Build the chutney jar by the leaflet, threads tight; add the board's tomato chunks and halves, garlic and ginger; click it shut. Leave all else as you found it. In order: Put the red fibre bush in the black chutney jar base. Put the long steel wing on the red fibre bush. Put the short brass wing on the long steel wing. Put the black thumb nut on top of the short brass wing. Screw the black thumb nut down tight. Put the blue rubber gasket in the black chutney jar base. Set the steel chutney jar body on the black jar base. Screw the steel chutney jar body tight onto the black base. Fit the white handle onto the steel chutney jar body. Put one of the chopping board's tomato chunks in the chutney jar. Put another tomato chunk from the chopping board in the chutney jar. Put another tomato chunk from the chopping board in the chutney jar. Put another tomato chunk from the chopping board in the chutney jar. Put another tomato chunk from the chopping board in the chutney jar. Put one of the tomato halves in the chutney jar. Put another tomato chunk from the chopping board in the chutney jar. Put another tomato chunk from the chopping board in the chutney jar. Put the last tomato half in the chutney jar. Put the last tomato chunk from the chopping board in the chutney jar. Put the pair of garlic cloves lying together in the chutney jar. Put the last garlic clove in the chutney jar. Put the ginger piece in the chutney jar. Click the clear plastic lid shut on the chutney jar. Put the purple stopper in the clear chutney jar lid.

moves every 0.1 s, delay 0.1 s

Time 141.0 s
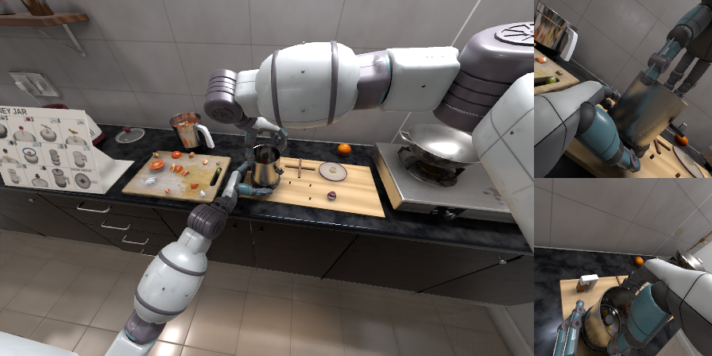C547 R500595368500600501583499556098t517501654i534620657m510619654e583521317 L497625363587531538535513407116t522496655i538348642m507370654e407652223 E510547

R498501499499514501500e484481501
R498501500499513500500t516547496e484483501
hold
R499501500499506501500
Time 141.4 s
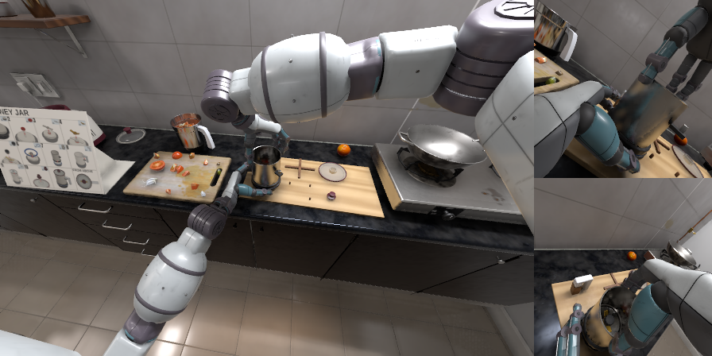C547 R500595368501600500589499546098t516501653i534620656m510620654e579514317 L497625363587531537535513407117t521496655i538348642m507371655e406652224 E510547

Rt517547496i495481502
hold
R498501500500503501500t511529501i497488502m498481500
R498501500500501501500t500505500i500498500m500497500
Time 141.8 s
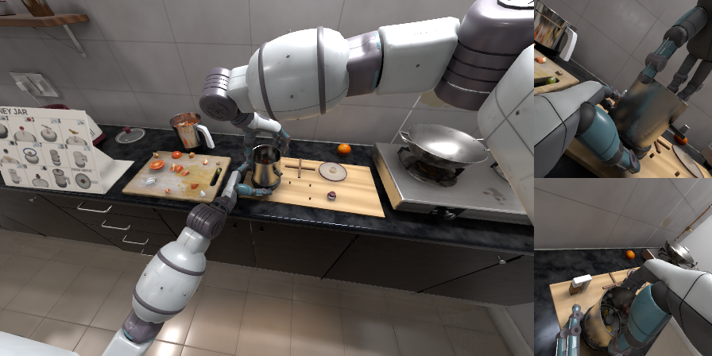C547 R500595368501600501589499546098t519501654i533620656m509620654e579513317 L496625363587531537535513407116t521496655i538348642m507372655e406651223 E510547

R498501501499499501500t497499500i501500500m501500500
Rm501500500
R499498500t499499500i500499500m501500500
R499490499t500499500i500499500
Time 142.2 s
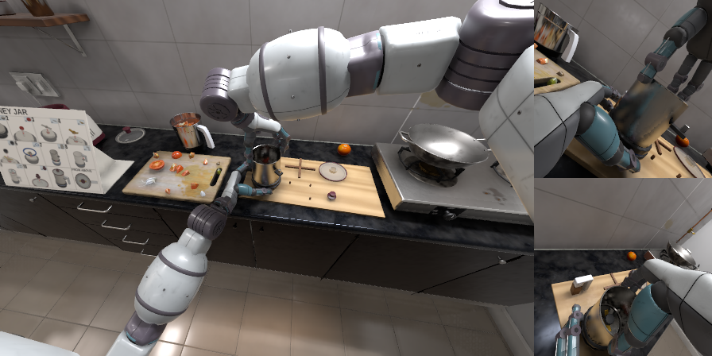C547 R500595368500600500588500547103t516499654i535623656m510623654e579513317 L496625363586531539537513408116t522496655i538348642m507372654e409652222 E510547

R499483499t500496500i500501500m500502500
R499479499t502491499i499504499m500505500
R500483500t504492500i499505499m499505501
R500490501t504494500i499505499
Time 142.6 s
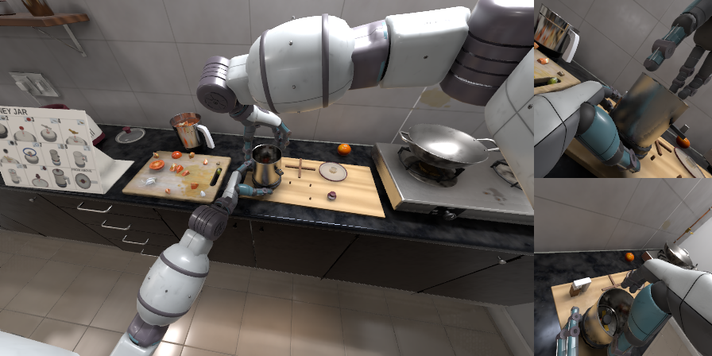C547 R500587368500600500589500546114t518492653i534626655m510627654e580510316 L497625363586531540537514408116t522496655i538348642m507372654e410653222 E510547

Rt503497500m499500500
R500501500
hold
Rt501500500i500501500
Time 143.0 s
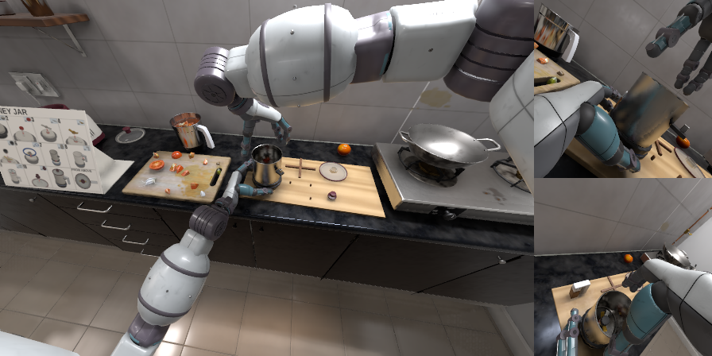C547 R500587368500600500589500546118t520489653i533627655m509627654e580510316 L497625363586531540537514408116t522496655i538348642m507372654e410653222 E510547

R500500501500499500500t501502501i501500500m500499500e500496499
R501502513500489500500t501505501i500496500m500495500e504496498
R501503529500477500500t500508500i500493500m500492500e512497496
R502505539500470500500t500510500i500491500m500489500e516502496
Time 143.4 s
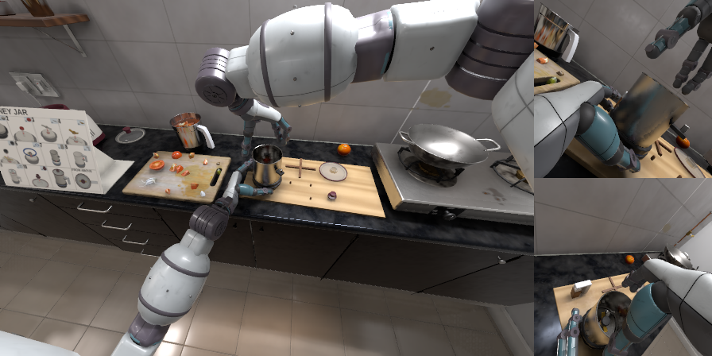C547 R500588373500600499580500560108t522494654i534623655m509623654e582509315 L497626364586531540537514408115t522496655i538348642m507372654e411653222 E510547

R502504541501468501500t500510499i500490499m500489500e519502495
R502504541501468501500t500510500i500490500m500489500
R501502540501468501500t500511500i500489500m500489500
R502509536501469501500t500511500i500490500m500489500
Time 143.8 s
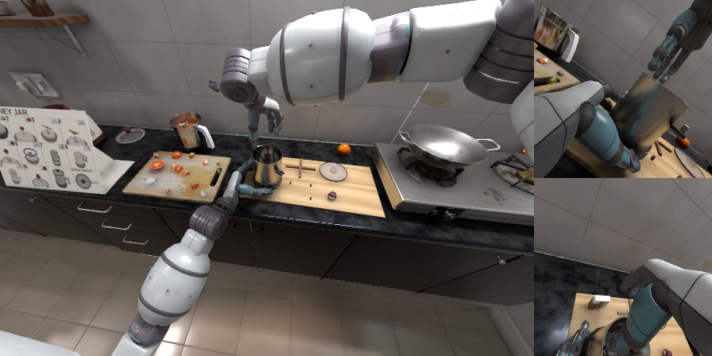C547 R500589388501600499550500587086t522505653i534612654m509611654e588512314 L497626364586531540537514408115t522496655i538348642m507372654e410653222 E510547

R502511533501472502500t500512500i500489500m500489500e517513497
R501521523501482502500t500510500i500489500m500489500
R500531511t500510500i500489500m500488500
R499533503501498501500t500509500i500489500m500494500
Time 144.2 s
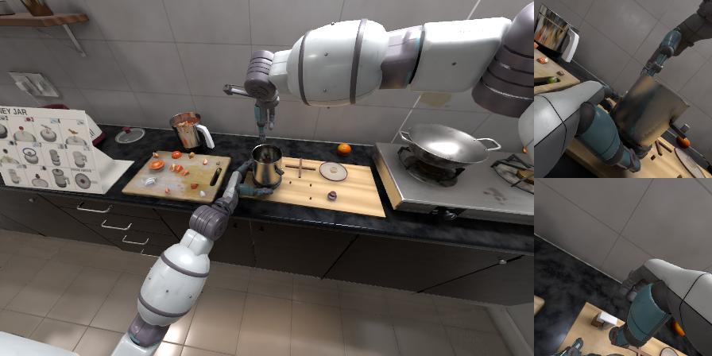C547 R501597400500600499519501598056t522519653i534597655m509595654e592518313 L497625363586531540537514408115t523496656i538348642m507372654e410653222 E510547

R500529501t500507500i500495500m500495500e501516502
R501519500t500502500i500496500m500497500e500508501
R500509500t500502500
Rt500504499i500496499m500497499
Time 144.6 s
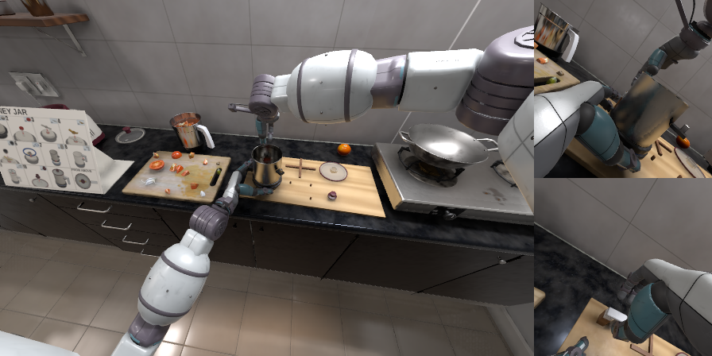C547 R501606400500600500519500598044t522525653i534590655m509590654e592523314 L497626363586531540537514408115t523496656i538348642m507372654e410653222 E510547

Rt500499500i500499500m501500500
R500500500t500502500i500499500m500499500
Rt500499501i500501501m500501501
hold
R500503501500498500500
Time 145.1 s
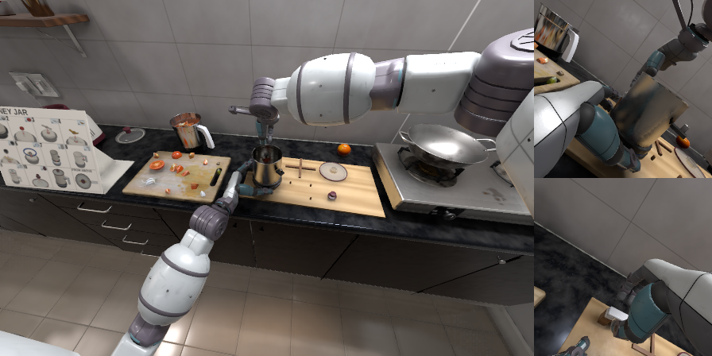C547 R501607400500600500519500598042t522527654i534589655m509589655e592523314 L497626363586531540537514408115t523496656i538348642m507372654e410653222 E510547

R501507501500496500500
R501511501500496500500
R501512501500497500500
R501512501
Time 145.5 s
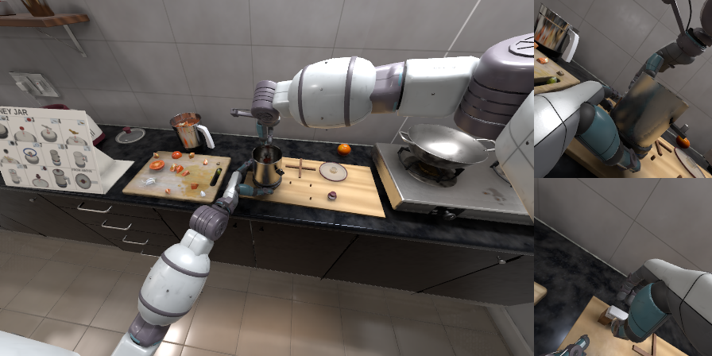C547 R501610400500600500514500599042t522526654i534589655m509589655e593526314 L497626363586531540537514408115t523496656i538348642m507372654e410653222 E510547

R500512500
R500508500
R500503500
R500500500
